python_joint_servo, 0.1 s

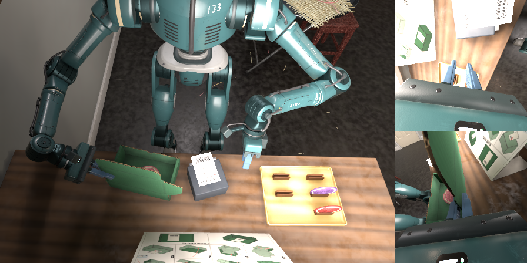R joints 38 44 -32 75 104 -80 -75, 520 -226 147, 8 81 -59, 99 -10 -1, 7. L joints 56 50 -63 120 54 -90 -31, 456 200 163, 35 0 -94, -94 4 -35, 24. Torso joints 427. Base. Camera 814 25 939, -51 2 -86, -5 100 5
right.servo_j([0.670, 0.765, -0.551, 1.317, 1.822, -1.395, -1.307])
right.gripper.move(0.007)
left.servo_j([0.985, 0.878, -1.103, 2.088, 0.941, -1.571, -0.541])
left.gripper.move(0.024)
torso.move(0.427)
base.move(0.000, 0.000, 0.000)

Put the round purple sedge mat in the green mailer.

right.servo_j([0.670, 0.765, -0.550, 1.318, 1.822, -1.395, -1.306])
right.gripper.move(0.000)
left.servo_j([0.942, 1.042, -1.054, 2.087, 0.989, -1.467, -0.635])
